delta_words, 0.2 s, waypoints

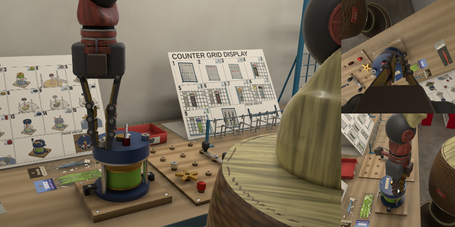R -129 230 634, 0 100 0, -100 0 -7, 15. Camera 385, 1 28 96, 100 -2 0

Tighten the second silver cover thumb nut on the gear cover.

R right 0 cw 28 close 6
